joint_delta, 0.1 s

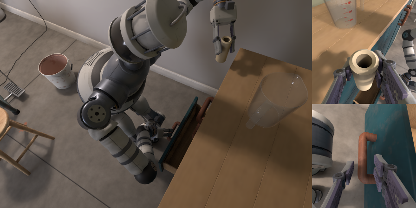R joints 82 13 39 110 162 -57 -121, 193 38 108, 28 56 -78, 94 0 34, 39. L joints 157 91 98 126 130 71 -10, 349 223 677, 46 -68 -57, -83 -56 0, 37. Torso joints 314. Camera 438 -368 1220, -31 41 -86, 86 50 -6

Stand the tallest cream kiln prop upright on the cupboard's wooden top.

R499500500499500501500500 L485406542437393498634490
